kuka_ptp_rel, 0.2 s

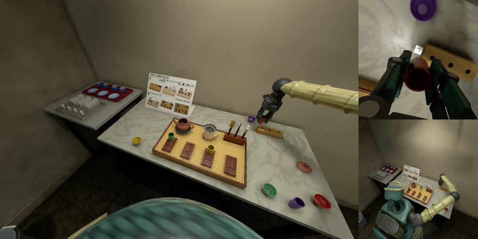R joints 107 37 63 79 -73 -76 32, 889 -259 125, 1 0 -100, 8 -100 0, 33. Torso joints 619. Base. Camera 128 30 654, 69 28 -67, 38 -93 0

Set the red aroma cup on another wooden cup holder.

PTP_REL {A1 1.23, A2 -1.64, A3 0.46, A4 4.17, A5 0.15, A6 0.18, A7 5.51}
GRIP(24.2)
